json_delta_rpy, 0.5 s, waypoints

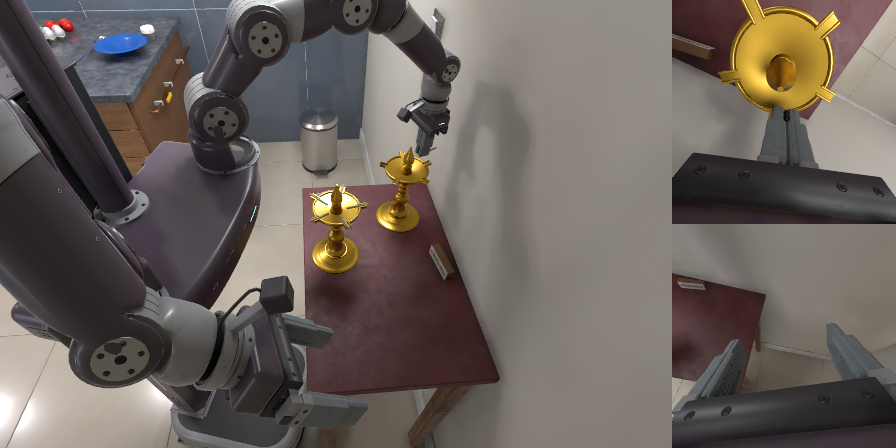R 367 -216 380, 74 24 -63, 51 -81 28, 94. L 475 452 229, 1 1 -100, -54 84 0, 5. Base. Camera 394 -364 795, -12 66 -74, 98 19 1

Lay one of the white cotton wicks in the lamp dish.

{"right": {"position": {"x": -0.6, "y": 0.1, "z": 0.2}, "rotation": {"roll": 0.1, "pitch": 0.0, "yaw": 0.0}}, "left": {"position": {"x": 2.0, "y": -11.8, "z": -14.9}, "rotation": {"roll": -0.3, "pitch": 0.0, "yaw": 0.1}, "grip": 0.00}, "base": {"forward": -0.1, "left": 0.1, "turn_left": 0.0}}
